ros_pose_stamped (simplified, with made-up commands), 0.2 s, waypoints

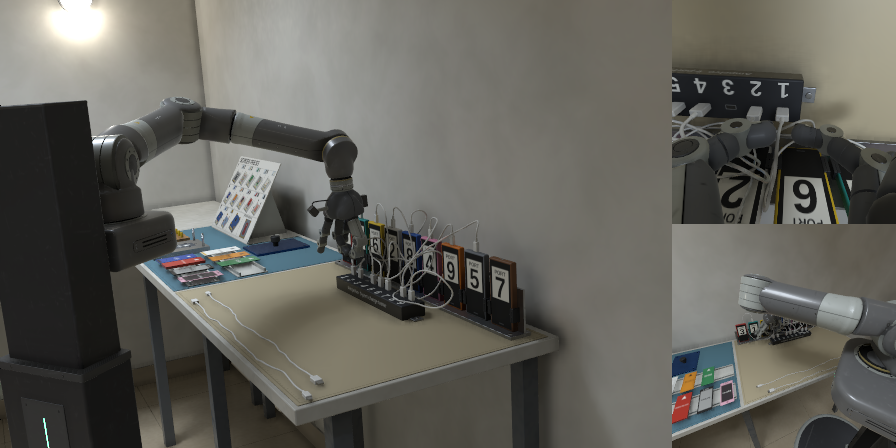R 640 -236 84, 1 -6 -100, 60 80 -4, 14, tips 0 -20 158, 30 121 160, 0 17 160, -30 121 160. Base. Camera -992 -1081 537, 86 47 -19, 46 -88 -7
pose: {position: {x: 0.6398, y: -0.2361, z: 0.0845}, orientation: {x: 0.314, y: 0.949, z: -0.025, w: 0.014}}
gripper: {position: 0.0138}
thumb: {thumb_x: 0.0000, thumb_y: -0.0197, thumb_z: 0.1577}
index: {index_x: 0.0303, index_y: 0.1205, index_z: 0.1602}
middle: {middle_x: 0.0000, middle_y: 0.0175, middle_z: 0.1595}
ring: {ring_x: -0.0303, ring_y: 0.1212, ring_z: 0.1601}
base: {forward: 0.0000, left: 0.0000, turn_left: 0.000}

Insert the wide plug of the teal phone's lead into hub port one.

pose: {position: {x: 0.6396, y: -0.2362, z: 0.1174}, orientation: {x: 0.315, y: 0.949, z: -0.026, w: 0.017}}
gripper: {position: 0.0153}
thumb: {thumb_x: 0.0000, thumb_y: -0.0199, thumb_z: 0.1576}
index: {index_x: 0.0303, index_y: 0.1246, index_z: 0.1568}
middle: {middle_x: 0.0000, middle_y: 0.0186, middle_z: 0.1597}
ring: {ring_x: -0.0303, ring_y: 0.1244, ring_z: 0.1568}
base: {forward: 0.0000, left: 0.0000, turn_left: -0.001}
